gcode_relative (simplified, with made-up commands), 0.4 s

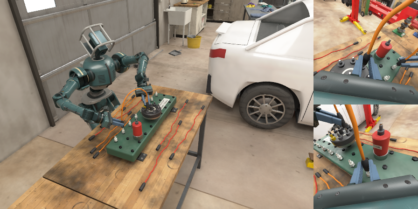R 642 -321 164, 49 72 -49, 83 -56 0, 18. L 684 -129 230, 71 -48 -51, -56 -83 1, 17. Base. Camera 1547 -1019 990, -56 64 -53, 76 65 -2

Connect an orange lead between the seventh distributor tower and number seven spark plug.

T1 G91 G1 X0.1 Y0.0 Z-17.7 A0.0 B0.0 C0.0 S0.4
T2 G91 G1 X-0.1 Y0.0 Z-17.0 A0.0 B0.0 C0.0 S0.0
